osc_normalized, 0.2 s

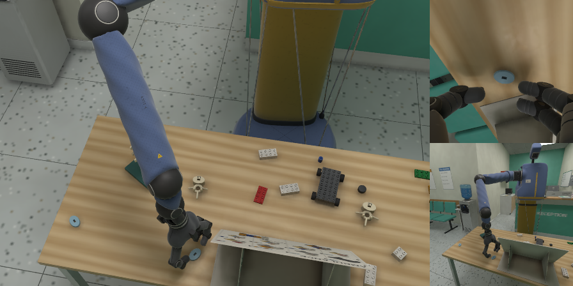R 861 -365 55, 10 20 -98, -86 51 1, 50, tips 0 -37 159, 15 35 161, -15 35 160. Base. Camera 1377 -248 1415, -56 -5 -83, -6 100 -1

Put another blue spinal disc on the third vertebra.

[0.003, -0.001, -0.022, 0.001, 0.001, 0.010, 0.35, 0.000, 0.000, 0.000, 0.000, 0.000, 0.000, 0.000, 0.000, 0.000, 0.000, 0.000, 0.000]
